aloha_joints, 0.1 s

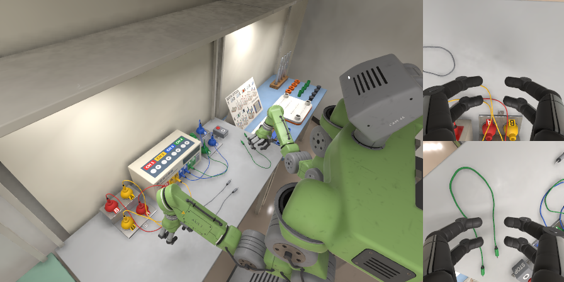R joints 44 -18 71 56 73 -143 -34, 411 -422 72, 15 23 -96, 59 76 27, 33, tips 19 -24 131, 18 25 131, -18 25 131, -18 -25 130. L joints 8 -33 89 55 56 -143 -42, 444 247 100, 0 0 -100, 0 100 0, 33, tips 18 25 131, 18 -25 130, -18 -25 130, -18 25 130. Torso joints 699. Base. Camera 122 502 977, 40 -61 -68, -82 -58 3
[0.138, -0.578, 1.545, 0.964, 0.979, -2.495, -0.726, 0.26, 0.018, 0.025, 0.131, 0.018, -0.025, 0.130, -0.018, -0.025, 0.130, -0.018, 0.025, 0.130, 0.769, -0.313, 1.234, 0.975, 1.279, -2.502, -0.592, 0.26, 0.019, -0.024, 0.131, 0.018, 0.025, 0.131, -0.018, 0.025, 0.131, -0.018, -0.025, 0.130, 0.699, 0.000, 0.000, 0.000]

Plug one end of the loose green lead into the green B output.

[0.138, -0.578, 1.546, 0.963, 0.980, -2.496, -0.725, 0.26, 0.018, 0.025, 0.131, 0.018, -0.025, 0.130, -0.018, -0.025, 0.130, -0.018, 0.025, 0.130, 0.664, -0.109, 1.092, 0.909, 1.100, -2.451, -0.645, 0.26, 0.019, -0.024, 0.131, 0.018, 0.025, 0.131, -0.018, 0.025, 0.131, -0.018, -0.025, 0.130, 0.699, 0.000, 0.000, 0.000]
